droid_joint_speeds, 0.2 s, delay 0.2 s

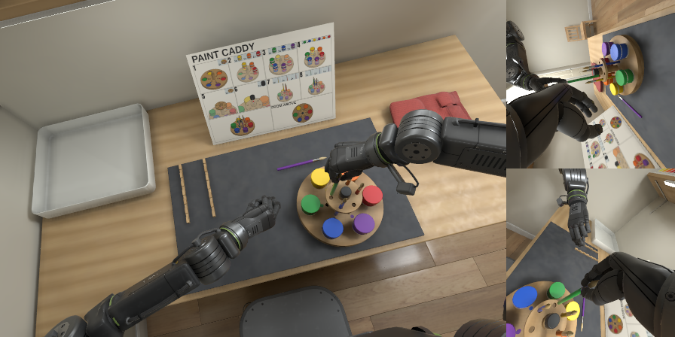R joints 92 71 -104 126 96 -43 -20, 408 -173 257, 1 2 -100, 35 94 2, 0, tips 13 31 104, 20 44 105, 5 42 105, -8 35 50, -18 34 45. L joints 29 45 -66 132 13 -38 -31, 411 7 201, 80 -18 -57, 18 98 -6, 21, tips 13 -22 104, 20 -56 105, 5 -56 105, -8 -34 55, -18 -33 49. Torso joints 791. Base. Camera 195 10 894, 40 0 -91, -22 -97 -9

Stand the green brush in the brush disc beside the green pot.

[0.00, -0.01, 0.00, 0.01, -0.04, -0.02, 0.04, 0.99, 0.000, 0.000, 0.000, 0.000, 0.000, 0.000, -0.001, 0.006, 0.002, 0.000, 0.000, 0.000, -0.001, -0.005, 0.005, 0.00, 0.00, 0.00, 0.00, 0.00, 0.00, 0.00, 0.75, 0.000, 0.000, 0.000, 0.000, 0.000, 0.000, 0.000, 0.000, 0.000, 0.000, 0.000, 0.000, 0.000, 0.000, 0.000, 0.000, 0.000, 0.000, 0.00]
